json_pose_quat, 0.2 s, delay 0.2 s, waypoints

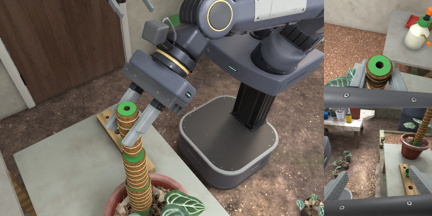R 439 -185 350, 2 92 -38, 98 5 17, 110. L 753 310 468, 82 13 -56, 15 -99 -1, 33. Camera 845 557 814, -37 -54 -75, -82 57 0
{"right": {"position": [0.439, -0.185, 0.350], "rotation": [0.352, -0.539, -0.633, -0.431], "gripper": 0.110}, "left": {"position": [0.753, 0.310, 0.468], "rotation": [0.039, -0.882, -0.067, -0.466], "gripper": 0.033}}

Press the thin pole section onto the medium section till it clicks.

{"right": {"position": [0.438, -0.186, 0.350], "rotation": [0.352, -0.538, -0.633, -0.431]}, "left": {"position": [0.753, 0.310, 0.458], "rotation": [0.038, -0.881, -0.064, -0.467], "gripper": 0.000}}
